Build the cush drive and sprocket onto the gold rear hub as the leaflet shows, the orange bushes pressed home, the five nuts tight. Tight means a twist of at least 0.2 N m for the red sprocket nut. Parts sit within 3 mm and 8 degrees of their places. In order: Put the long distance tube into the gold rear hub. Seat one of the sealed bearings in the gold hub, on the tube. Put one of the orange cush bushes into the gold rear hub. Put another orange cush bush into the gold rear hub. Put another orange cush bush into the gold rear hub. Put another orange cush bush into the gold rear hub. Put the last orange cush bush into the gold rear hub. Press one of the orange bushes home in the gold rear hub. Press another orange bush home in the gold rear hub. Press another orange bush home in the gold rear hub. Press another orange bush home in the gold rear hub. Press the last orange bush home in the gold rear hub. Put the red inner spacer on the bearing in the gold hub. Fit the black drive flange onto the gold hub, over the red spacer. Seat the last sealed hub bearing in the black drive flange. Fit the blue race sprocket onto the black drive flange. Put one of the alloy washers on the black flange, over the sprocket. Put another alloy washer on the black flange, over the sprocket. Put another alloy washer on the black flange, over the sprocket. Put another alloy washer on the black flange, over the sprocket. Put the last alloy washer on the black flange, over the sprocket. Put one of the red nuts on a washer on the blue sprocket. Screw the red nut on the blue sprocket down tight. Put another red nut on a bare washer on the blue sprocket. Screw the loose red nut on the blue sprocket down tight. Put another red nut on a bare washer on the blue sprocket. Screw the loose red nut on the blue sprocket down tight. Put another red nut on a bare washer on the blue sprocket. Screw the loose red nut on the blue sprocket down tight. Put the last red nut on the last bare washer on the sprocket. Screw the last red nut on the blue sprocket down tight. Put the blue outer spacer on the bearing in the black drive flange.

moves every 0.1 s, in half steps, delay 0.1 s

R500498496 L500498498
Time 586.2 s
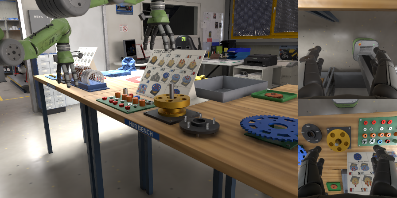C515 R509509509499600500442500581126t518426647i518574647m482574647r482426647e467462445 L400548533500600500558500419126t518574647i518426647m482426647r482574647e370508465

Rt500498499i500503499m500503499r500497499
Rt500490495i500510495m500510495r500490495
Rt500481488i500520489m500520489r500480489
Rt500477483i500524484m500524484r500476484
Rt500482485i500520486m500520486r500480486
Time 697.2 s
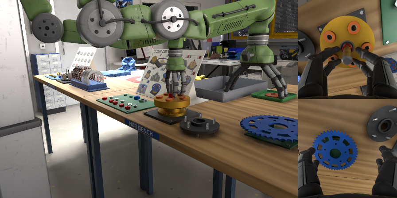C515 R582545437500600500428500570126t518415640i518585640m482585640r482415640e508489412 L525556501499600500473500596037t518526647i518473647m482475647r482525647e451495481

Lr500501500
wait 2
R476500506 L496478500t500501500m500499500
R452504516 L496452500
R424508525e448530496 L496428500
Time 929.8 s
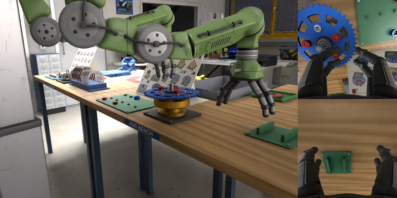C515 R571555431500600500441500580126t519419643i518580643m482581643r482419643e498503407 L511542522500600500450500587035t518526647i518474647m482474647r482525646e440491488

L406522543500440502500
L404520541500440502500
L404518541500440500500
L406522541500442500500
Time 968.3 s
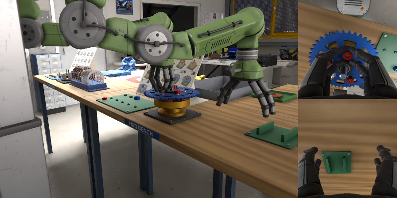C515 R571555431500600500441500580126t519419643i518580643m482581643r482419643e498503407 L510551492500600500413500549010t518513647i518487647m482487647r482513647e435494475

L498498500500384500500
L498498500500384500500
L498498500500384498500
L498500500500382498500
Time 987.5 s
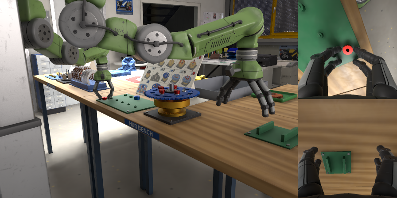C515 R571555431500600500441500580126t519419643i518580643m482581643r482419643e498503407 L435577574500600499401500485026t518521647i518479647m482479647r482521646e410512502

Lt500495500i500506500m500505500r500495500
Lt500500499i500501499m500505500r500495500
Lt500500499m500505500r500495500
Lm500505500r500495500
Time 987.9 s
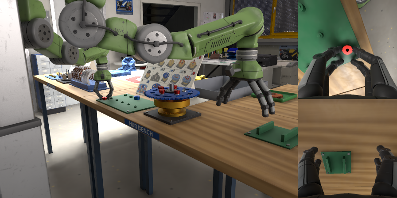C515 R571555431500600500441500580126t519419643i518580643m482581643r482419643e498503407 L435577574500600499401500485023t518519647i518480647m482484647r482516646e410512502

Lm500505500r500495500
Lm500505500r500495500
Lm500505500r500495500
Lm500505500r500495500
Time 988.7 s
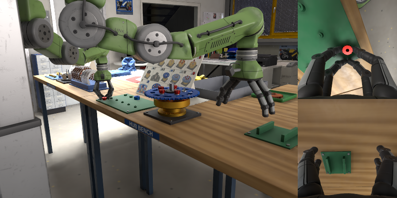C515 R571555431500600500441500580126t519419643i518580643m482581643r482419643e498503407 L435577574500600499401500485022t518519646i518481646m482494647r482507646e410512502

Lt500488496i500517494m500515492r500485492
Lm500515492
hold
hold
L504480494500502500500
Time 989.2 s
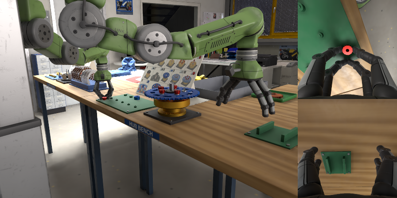C515 R571555431500600500441500580126t519419643i518580643m482581643r482419643e498503407 L435577574500600499401500485020t518518646i518482646m482495646r482506645e410512502

L516460488500506500500
L540450472502512500500
L564450455500518500500
L578456445500524500500
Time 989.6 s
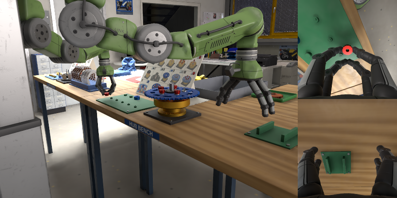C515 R571555431500600500441500580126t519419643i518580643m482581643r482419643e498503407 L443567569500600500400500494020t518518646i518482646m482495646r482506645e412510498

L581462441500526500500
L583468439498526500500
L583470441498526500500
L584470443498526500500
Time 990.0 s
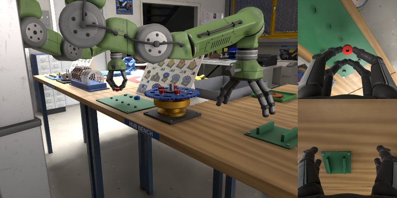C515 R571555431500600500441500580126t519419643i518580643m482581643r482419643e498503407 L461560556500600500401500513020t518518646i518482646m482495646r482506645e417507493

L584468443498526500500
L583466441498528498500
L581468441498526498500
L581468441500526498500
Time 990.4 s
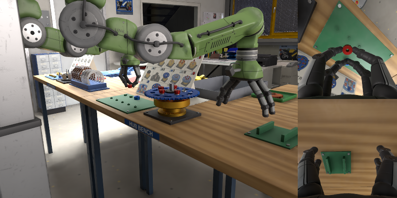C515 R571555431500600500441500580126t519419643i518580643m482581643r482419643e498503407 L479553544499600500405500533020t518518646i518482646m482495646r482506645e424503491

L581468441500526498500
L581470441498526500500
L582468443498526500500
L582468443500526498500
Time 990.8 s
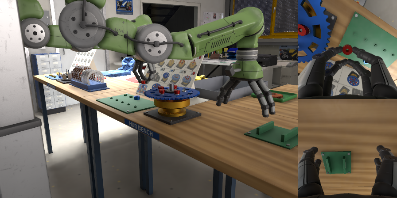C515 R571555431500600500441500580126t519419643i518580643m482581643r482419643e498503407 L497547531499600500414499550020t518518646i518482646m482495646r482506645e434497490

L583468441500526498500
L582468443500526498500
L582468443500526498500
L578474443498526500500
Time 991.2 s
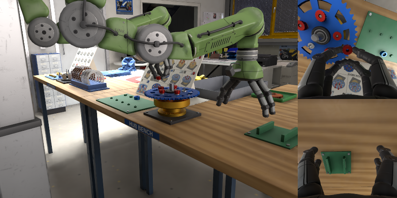C515 R571555431500600500441500580126t519419643i518580643m482581643r482419643e498503407 L516540518499600500425499566020t518518646i518482646m482495646r482506645e446491488

L576482445498526500500
L568500451500522498500
L560516457500518496500
L546530466500516498500
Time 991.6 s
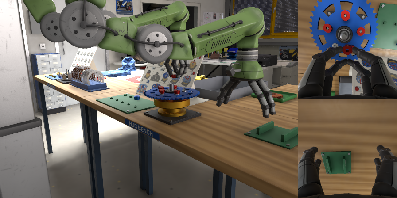C515 R571555431500600500441500580126t519419643i518580643m482581643r482419643e498503407 L532540507499600500438500578020t518518646i518482646m482495646r482506645e458486485

L536534474500512498500
L524530482500508498500
L514522490500506498500
L506512494
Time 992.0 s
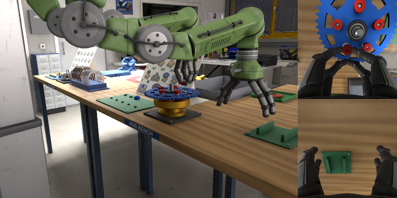C515 R571555431500600500441500580126t519419643i518580643m482581643r482419643e498503407 L538547503499600500444500583020t518518646i518482646m482495646r482506645e464486484

hold
hold
L496498500500500498500
hold
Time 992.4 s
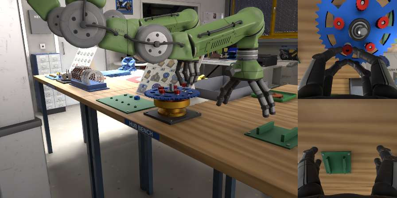C515 R571555431500600500441500580126t519419643i518580643m482581643r482419643e498503407 L539547502499600500444500583020t518518646i518482646m482495646r482506645e464486483

hold
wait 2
L494498502
hold
hold
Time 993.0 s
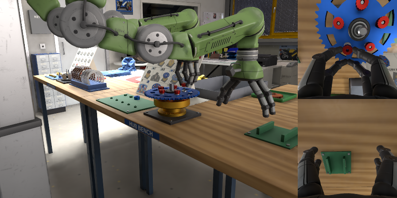C515 R571555431500600500441500580126t519419643i518580643m482581643r482419643e498503407 L539547503500600500444500583020t518518646i518482646m482495646r482506645e463486483

hold
L496504500
L496512500
L496514500
L496514500
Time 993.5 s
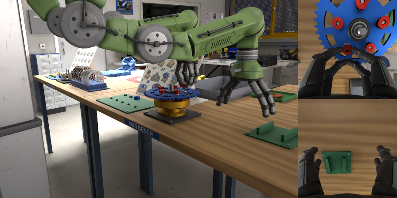C515 R571555431500600500441500580126t519419643i518580643m482581643r482419643e498503407 L538549503500600500444500583020t518518646i518482646m482495646r482506645e463487483

hold
hold
hold
Lt500492497i500513496m500511495r500489495
Lt500497499i500505499m500504498r500496498
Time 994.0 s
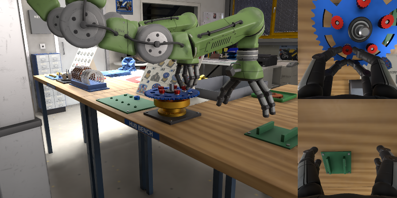C515 R571555431500600500441500581126t519419643i518580643m482581643r482419643e498503407 L538550503500600500444500583021t518518646i518480647m482494646r482506646e463488483

Lt500501500i500499500m500499500r500501500
Lt500502500m500499500r500501500
Lt500502500i500499500m500498500r500502500
Lt500503500i500499500m500498500r500502500
Lt500505500i500495500m500493500r500507500
Lt500504500i500495499m500487500r500513500
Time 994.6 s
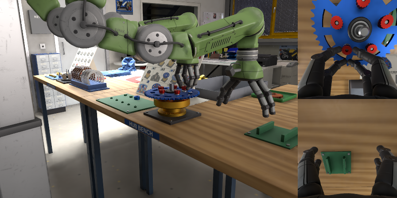C515 R571555431500600500441500580126t519419643i518580643m482581643r482419643e498503407 L538551503500600500444500583026t518521646i518478647m482492646r482509646e463488484

Lt500501500m500487500
L496498498i500499500r500508501
Li500502501r500504501
L488498492i500504501
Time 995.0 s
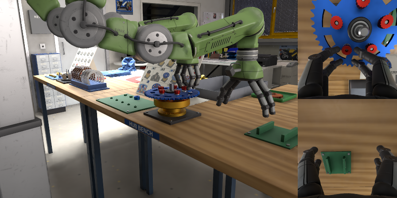C515 R571555431500600500441500580126t519419643i518580643m482581643r482419643e498503407 L538551503500600500444500583033t518523646i518474646m482479646r482521646e463488483

L480498488
L480498488
L484496490t500498501i500503500m500502501r500497500
L490498494t500496501i500506500m500504501r500495500
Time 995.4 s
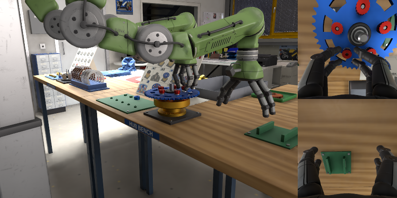C515 R571555431500600500441500580126t519419643i518580643m482581643r482419643e498503407 L535550501500600500444500583029t518523646i518478647m482478646r482522647e460490482

Lt500495500r500495500
Lt500494500i500506500m500506500r500495500
Lt500494500i500506500m500506500r500495500
Lt500495500i500506500m500506500r500495500
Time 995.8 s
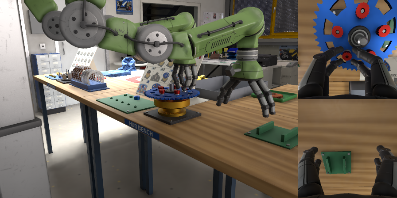C515 R571555431500600500441500580126t519419643i518580643m482581643r482419643e498503407 L535550500500600500444500583017t518517647i518484647m482483647r482516647e460490482

Lt500494500i500506500m500506500r500495500
Lt500494500i500506500m500506500r500495500
Lt500494500i500506500m500506500r500494500
Lt500494500i500506500m500506500r500494500
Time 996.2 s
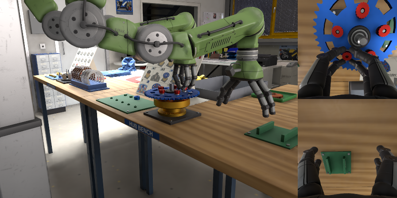C515 R571555431500600500441500580126t519419643i518580643m482581643r482419643e498503407 L535550500500600500444500583003t518509647i518490647m482490647r482510647e460490482

L496498500500508500500i500505499m500505499r500494499
L496498500500548500500t500494497i500510495m500509496r500492496
L496500500500590500500t500490495i500516492m500515493r500486493
L496500500500608500500t500486493i500522489m500521490r500481490
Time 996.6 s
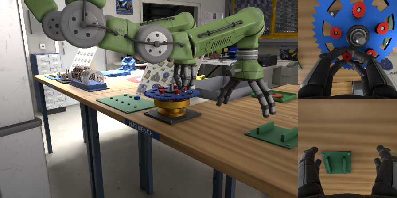C515 R571555431500600500441500580126t519419643i518580643m482581643r482419643e498503407 L535550500499600500465500594000t519505647i518493647m482494647r482506646e460491482

L496498498500612500500t500485492i500524487m500522488r500479489
L496498498500614500500t500484491i500526486m500524486r500477487
L496498500500614500500t500483491i500527485m500524486r500475486
L496498500500614500500
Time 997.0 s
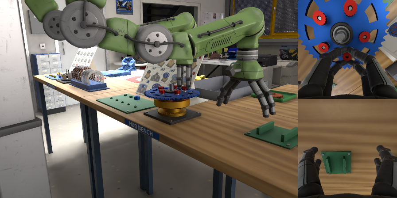C515 R571555431500600500441500580126t519419643i518580643m482581643r482419643e498503407 L535551500499600500547500589000t519504646i518494647m482497646r482505646e460494482

L496498500500614498500
L494498500500614498500r500477487
L494498502500614500500
L496498502500614500500i500526485
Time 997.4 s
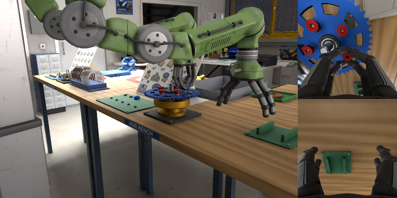C515 R571555431500600500441500581126t519419643i518580643m482581643r482419643e498503407 L535551500500600500597500524000t519504646i518494647m482497646r482505646e460497482

L496498502500606500500r500477487
L496498500500566500500t499489494i500519490m500515492r500484492
L496498500500524500500t499500498i500504496m500501497r500497497
Lt500508500i500494499m500491500r500507500
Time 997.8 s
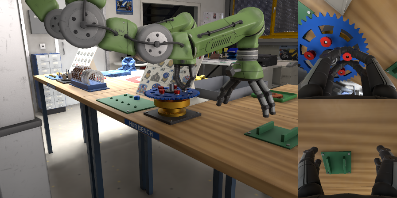C515 R571555431500600500441500580126t519419643i518580643m482581643r482419643e498503407 L535551500500600501593500463000t519505646i518494647m482497646r482505646e460498482

Li500493500m500490502r500508501
Lt500506501m500489503r500509502
Li500496501m500493502r500506502
Lm500497500r500502500
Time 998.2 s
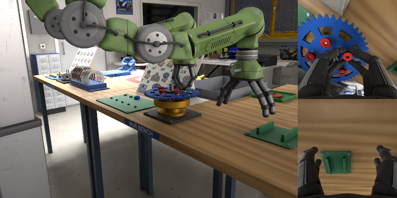C515 R571555431500600500441500580126t519419643i518580643m482581643r482419643e498503407 L535551500500600500593500463008t519512646i518488647m482489647r482512647e460498482

hold
hold
L496498500500452500500
L496498500500402500500
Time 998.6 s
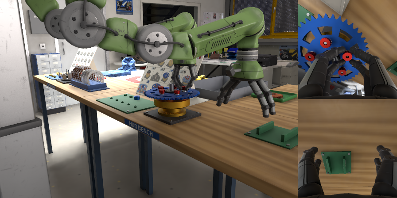C515 R571555431500600500441500580126t519419643i518580643m482581643r482419643e498503407 L535551500500600500597501477010t519513647i518487647m482487646r482513646e460498482

L496498500500382498500
L496498500500380498500m500500501
L496498500500378500500m500501500
L496498500500378500500m500501500
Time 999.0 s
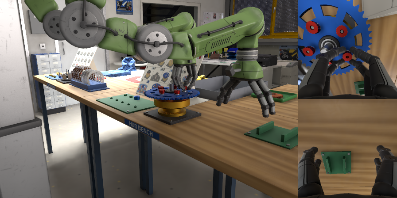C515 R571555431500600500441500580126t519419643i518580643m482581643r482419643e498503407 L535550500500600500579500561008t519513647i518489646m482486647r482513646e460495482

L496500498500380500500
L496498498500382500500
L498498500500382500500
L498498500500380500500
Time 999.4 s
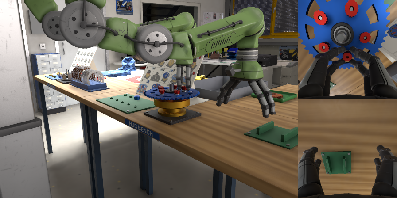C515 R571555431500600500441500580126t519419643i518580643m482581643r482419643e498503407 L535551500499600500502500600010t519513647i518487647m482487647r482513646e460491482

L498498500500380500500
L496498500500380500500
L496498500500380500500
L496498500500380500500
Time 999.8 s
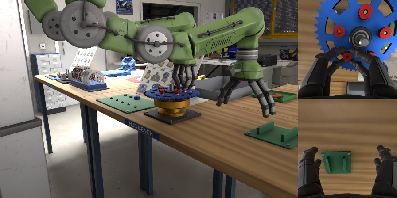C515 R571555431500600500441500580126t519419643i518580643m482581643r482419643e498503407 L535551500499600500423500564010t519513647i518487647m482487647r482513646e460486482

L496498500500380498500
L496498500500380498500
L496498500500380500500
L498496500500380500500
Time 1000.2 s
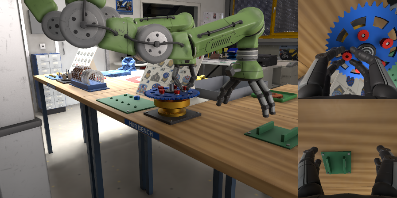C515 R571555431500600500441500580126t519419643i518580643m482581643r482419643e498503407 L535551500500600499402500480010t519513647i518487647m482487647r482513646e459482482

L498498498500380500500
L496500498500380500500
L494498498500380500500
L496498500500380500500
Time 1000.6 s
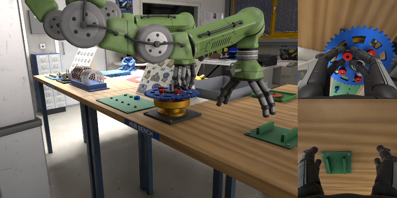C515 R571555431500600500441500580126t519419643i518580643m482581643r482419643e498503407 L535550500500600500455500411010t519513647i518487647m482487647r482513646e460478482

L496498500500380500500
L496498500502380500500t500497500i500503500m500503500r500498500
L496500500502380500500t500495500i500505500m500505500r500496500
L498500500500388498500t500495500i500505500m500505500
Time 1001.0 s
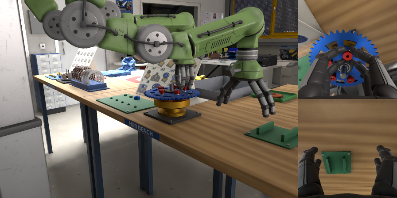C515 R571555431500600500441500580126t519419643i518580643m482581643r482419643e498503407 L535551500500600500541500409005t519511647i518489647m482489647r482512646e460479482

L498498500500430498500t500495500i500506500m500505500r500496500
L496498500500474500500t500495500i500505500m500505500r500496500
Lr500495500
L496498500t500499499i500502499m500502499r500497500
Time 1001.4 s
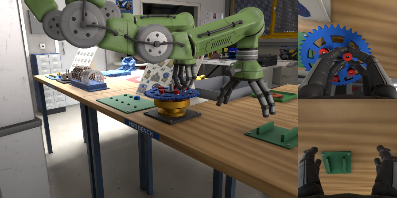C515 R571555431500600500441500580126t519419643i518580643m482581643r482419643e498503407 L535551500500600500568500426000t519506647i518493648m482493647r482508647e460479482

L496498500500510500500t500492496i500512495m500511495r500490496
L496498500500550500500t500485493i500521489m500520489r500481490
L496498500500594500500t500481490i500527484m500526485r500475485
L496498500500616500500r500476486
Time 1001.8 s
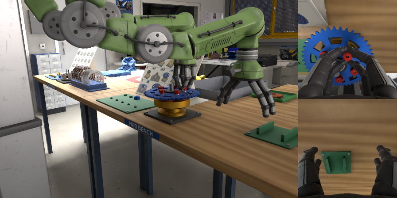C515 R571555431500600500441500580126t519419643i518580643m482581643r482419643e498503407 L535551500500600500537500407000t519504646i518494647m482496646r482506646e459480482

L496498500500620500500
L498498498500620500500i500526485
L496498498500620500500
L496498498498620500500
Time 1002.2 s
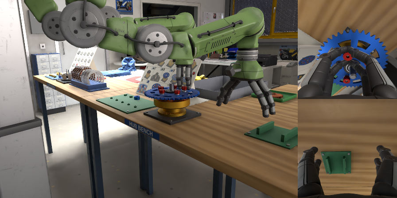C515 R571555431500600500441500580126t519419643i518580643m482581643r482419643e498503407 L535551500500600500451500413000t519503646i518496646m482498645r482505646e459484481

L496498500498620500500
L496498500500620500500m500521488
L496498500500622500500t499485492
L496498500500620500500
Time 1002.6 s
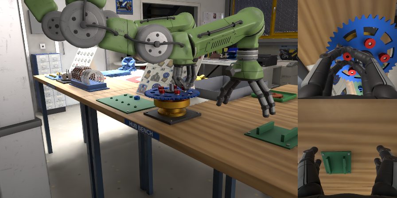C515 R571555431500600500441500581126t519419643i518580643m482581643r482419643e498503407 L535551500500600500401500485000t519503645i518495647m482498645r482505646e460487482

L496498500500620500500
L496498500500620500500
L496498500500620500500
L496498500500620500500
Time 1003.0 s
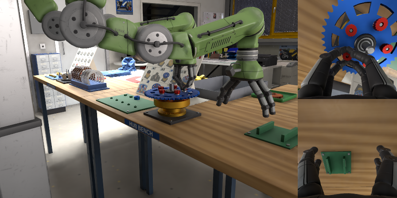C515 R571555431500600500441500580126t519419643i518580643m482581643r482419643e498503407 L535551500500600500426500568000t519502645i518494647m482498645r482505646e460490482

L496498500500620500500r500478488
L496498500500620500500
L496498500500620500500t499486492
L496498500500620500500t499487493i500525485m500520488r500479488
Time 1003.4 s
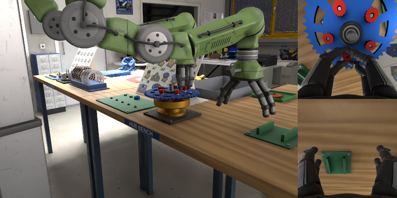C515 R571555431500600500441500580126t519419643i518580643m482581643r482419643e498503407 L535551500499600500507500600000t519501645i518494647m482498645r482505646e460493482

L496498500500620500500
L496498500500622500500i500526485
L496498500500620500500
L494498500500620500500
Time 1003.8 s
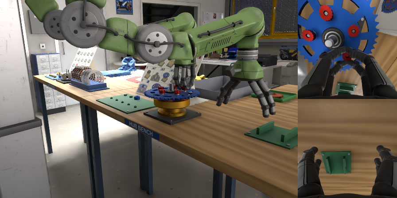C515 R571555431500600500441500580126t519419643i518580643m482581643r482419643e498503407 L535551500499600500582500557000t519501645i518493647m482498645r482506646e460496482

L494498500500620500500
L496498500500620500500t499488493i500525486m500519489
L496498502500614500500i500525486r500479488
L496498502500570498500t500494496i500518490m500512493r500485492
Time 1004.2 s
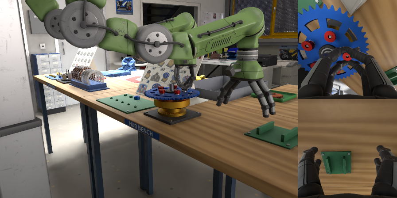C515 R571555431500600500441500580126t519419643i518580643m482581643r482419643e498503407 L535551500500600501596501474000t519501645i518494648m482499645r482506646e460498482

L496498502500526498500t500504500i500504496m500499499r500497498
Lt500511502i500494499m500489502r500506501
Lt499511502i500492500m500488502r500507501
Lt499510502i500490502m500488503r500508502e510522504
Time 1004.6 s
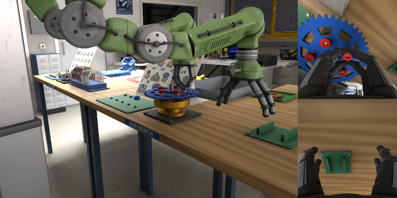C515 R571555431500600500441500580126t519419643i518580643m482581643r482419643e498503407 L535551500500600501593500463002t519510646i518491646m482492646r482509646e460499482

Lt500504501m500492502r500506501e510524504
Lt500501500i500498500m500496501r500503500e510524504
Lt500499500r500500499
Li500501500m500496501r500499500
Lm500496500r500499500
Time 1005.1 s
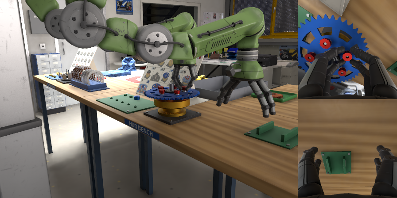C515 R571555431500600500441500580126t519419643i518580643m482581643r482419643e498503407 L535551500500600501593500463010t518513647i518487647m482488646r482513647e460499482

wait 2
L496498498500450500500m500495501
L494498498500400500500
L496496500500382500500m500498501
L498498500500380500500m500502500
